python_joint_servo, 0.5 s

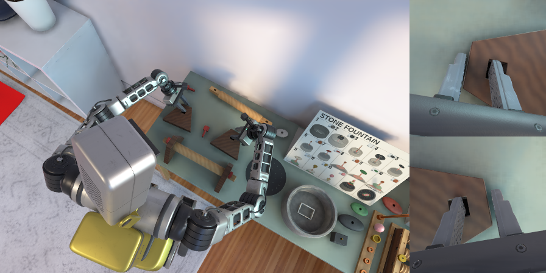R joints 33 33 -21 77 -110 88 -66, 511 -231 31, 11 53 -84, 98 -21 -1, 34. L joints 56 15 -54 55 -100 76 -68, 551 44 31, -3 -55 -84, -100 6 0, 29. Torso joints 377. Base. Camera 47 -218 1141, 33 10 -94, 36 -93 3
right.servo_j([0.579, 0.574, -0.362, 1.342, -1.928, 1.531, -1.153])
right.gripper.move(0.034)
left.servo_j([0.984, 0.268, -0.945, 0.963, -1.747, 1.327, -1.181])
left.gripper.move(0.029)
torso.move(0.377)
base.move(0.000, 0.000, 0.000)

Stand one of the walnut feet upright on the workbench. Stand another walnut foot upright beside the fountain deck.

right.servo_j([0.585, 0.586, -0.355, 1.370, -1.916, 1.543, -1.139])
right.gripper.move(0.000)
left.servo_j([0.993, 0.281, -0.942, 0.994, -1.740, 1.341, -1.170])
left.gripper.move(0.000)
